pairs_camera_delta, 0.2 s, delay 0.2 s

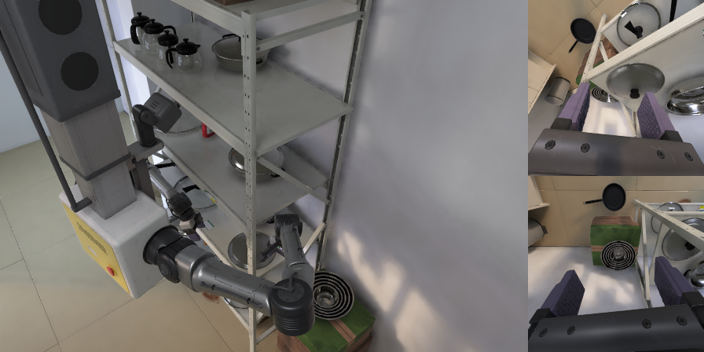R 69 283 1307, -1 75 66, -76 -43 48, 94. L -284 241 1652, 32 74 59, 15 -65 74, 64. Base. Camera 1484, 1 -75 -66

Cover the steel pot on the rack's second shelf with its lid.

R: position x=+0 y=+27 z=+23 | L: position x=+0 y=+26 z=+23 | base forward=+0 left=+0 turn_left=+0.0
